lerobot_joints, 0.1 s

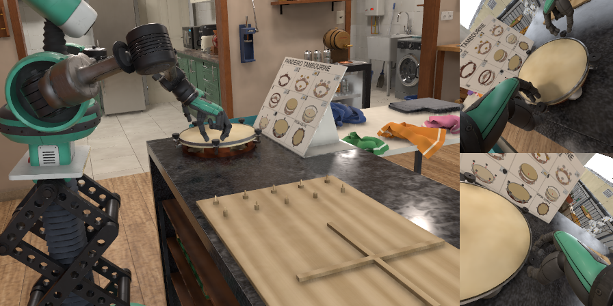R joints 118 28 -114 119 61 -76 105, 463 -33 75, 4 -1 -100, 99 -14 4, 33, tips 15 23 124, 24 72 125, 6 71 125, -10 40 63, -21 40 57. L joints 119 84 -117 123 93 -47 -3, 438 241 75, 2 -2 -100, -75 66 -3, 35, tips 15 -23 124, 23 -73 125, 6 -72 125, -10 -41 63, -21 -39 58. Torso joints 280. Base. Camera 258 -1365 444, 18 94 -30, 98 -20 -6
{"right_j1.pos": 117.6, "right_j2.pos": 28.3, "right_j3.pos": -114.1, "right_j4.pos": 118.9, "right_j5.pos": 61.2, "right_j6.pos": -76.3, "right_j7.pos": 104.7, "right_grip.pos": 35, "right_thumb_x.pos": 14.8, "right_thumb_y.pos": 23.1, "right_thumb_z.pos": 124.1, "right_index_x.pos": 23.6, "right_index_y.pos": 72.2, "right_index_z.pos": 125.0, "right_middle_x.pos": 6.2, "right_middle_y.pos": 70.9, "right_middle_z.pos": 124.7, "right_ring_x.pos": -9.7, "right_ring_y.pos": 40.1, "right_ring_z.pos": 63.3, "right_little_x.pos": -21.3, "right_little_y.pos": 40.3, "right_little_z.pos": 57.2, "left_j1.pos": 118.5, "left_j2.pos": 83.9, "left_j3.pos": -116.9, "left_j4.pos": 123.5, "left_j5.pos": 92.5, "left_j6.pos": -47.2, "left_j7.pos": -3.2, "left_grip.pos": 36, "left_thumb_x.pos": 14.7, "left_thumb_y.pos": -22.8, "left_thumb_z.pos": 124.3, "left_index_x.pos": 23.3, "left_index_y.pos": -72.5, "left_index_z.pos": 125.4, "left_middle_x.pos": 5.8, "left_middle_y.pos": -72.1, "left_middle_z.pos": 125.1, "left_ring_x.pos": -9.9, "left_ring_y.pos": -41.5, "left_ring_z.pos": 63.0, "left_little_x.pos": -21.3, "left_little_y.pos": -38.7, "left_little_z.pos": 58.1, "t1.pos": 280.2, "forward.pos": 0.0, "left.pos": 0.0, "turn_left.pos": 0.0}

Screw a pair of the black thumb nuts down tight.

{"right_j1.pos": 118.8, "right_j2.pos": 36.1, "right_j3.pos": -116.0, "right_j4.pos": 121.6, "right_j5.pos": 58.7, "right_j6.pos": -61.1, "right_j7.pos": 84.8, "right_grip.pos": 37, "right_thumb_x.pos": 15.0, "right_thumb_y.pos": 21.5, "right_thumb_z.pos": 124.1, "right_index_x.pos": 24.1, "right_index_y.pos": 72.2, "right_index_z.pos": 125.0, "right_middle_x.pos": 6.1, "right_middle_y.pos": 70.9, "right_middle_z.pos": 124.7, "right_ring_x.pos": -9.7, "right_ring_y.pos": 39.9, "right_ring_z.pos": 65.4, "right_little_x.pos": -21.1, "right_little_y.pos": 40.3, "right_little_z.pos": 58.0, "left_j1.pos": 118.6, "left_j2.pos": 84.3, "left_j3.pos": -116.6, "left_j4.pos": 130.8, "left_j5.pos": 69.7, "left_j6.pos": -51.8, "left_j7.pos": 33.4, "left_grip.pos": 37, "left_thumb_x.pos": 14.5, "left_thumb_y.pos": -22.4, "left_thumb_z.pos": 124.4, "left_index_x.pos": 23.3, "left_index_y.pos": -72.9, "left_index_z.pos": 125.4, "left_middle_x.pos": 5.8, "left_middle_y.pos": -72.8, "left_middle_z.pos": 125.1, "left_ring_x.pos": -9.9, "left_ring_y.pos": -41.5, "left_ring_z.pos": 63.6, "left_little_x.pos": -21.3, "left_little_y.pos": -38.8, "left_little_z.pos": 59.5, "t1.pos": 278.7, "forward.pos": 0.1, "left.pos": 0.0, "turn_left.pos": 0.0}
